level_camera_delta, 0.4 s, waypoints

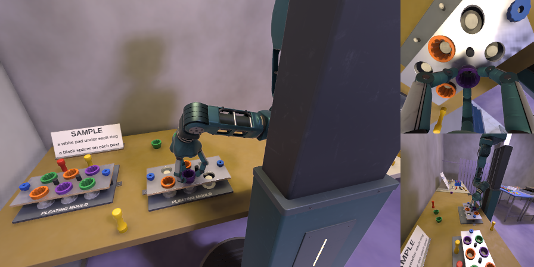R -56 430 492, 0 100 0, 55 0 -84, 42, tips 0 -29 152, 27 15 152, -25 14 152. Base. Camera 511, -2 49 87, 100 3 0

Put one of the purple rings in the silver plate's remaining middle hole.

R500511500500500500485t500512495i484490493m516491493 B500500500
